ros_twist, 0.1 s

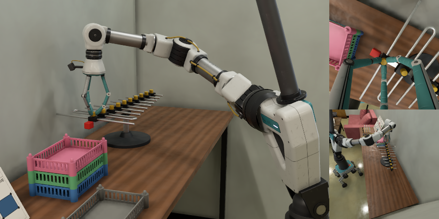R 650 -465 184, 5 0 -100, -60 -80 -3, 12, tips 0 -14 198, 11 6 198, -10 5 198. Base. Camera 724 1166 597, -20 -95 -24, -98 21 0

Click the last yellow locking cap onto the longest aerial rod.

twist: {linear: {x: 0.003, y: -0.002, z: -0.001}, angular: {x: 0.00, y: 0.00, z: 0.00}}
gripper: {position: 0.000}
thumb: {thumb_x: 0.000, thumb_y: 0.000, thumb_z: 0.000}
index: {index_x: 0.000, index_y: 0.000, index_z: 0.000}
middle: {middle_x: 0.000, middle_y: 0.000, middle_z: 0.000}
cmd_vel: {linear: {x: 0.000, y: 0.000}, angular: {z: 0.00}}
